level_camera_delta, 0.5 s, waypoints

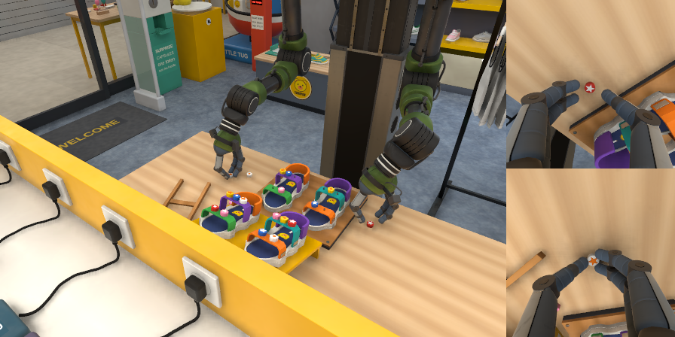R -95 674 942, 0 100 0, 71 0 70, 8, tips 0 -12 145, 12 15 146, -12 13 147. L 285 659 711, 1 100 0, -99 1 -15, 32, tips 0 25 145, 12 -24 147, -12 -24 147. Base. Camera 691, -2 57 82, 100 3 0

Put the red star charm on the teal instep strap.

R532447482500500500492t500508497i500493498m500494498 L501500499500500500501t500500500i500500500m500500500 B501501500
